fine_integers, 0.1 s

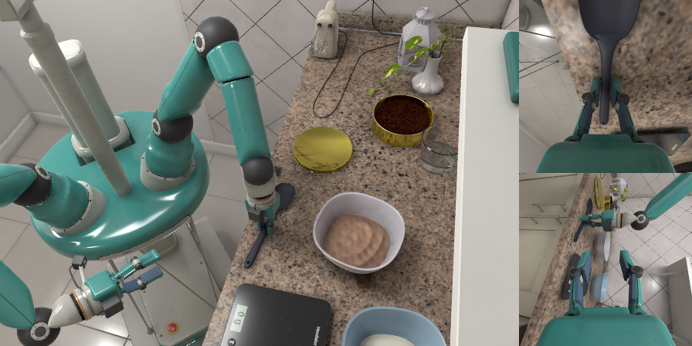R 448 7 169, -17 96 -21, -4 20 98, 48. L 397 289 15, 0 0 -100, 80 60 0, 16. Camera 960 66 989, -58 23 -78, 47 88 -9
44798,725,16881,2101,-23483,-19039,4769,39712,28876,1518,14062,28079,3,1607

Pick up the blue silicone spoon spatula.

44861,776,16874,2097,-23486,-19031,4769,39703,28921,1190,14111,28085,-18,15
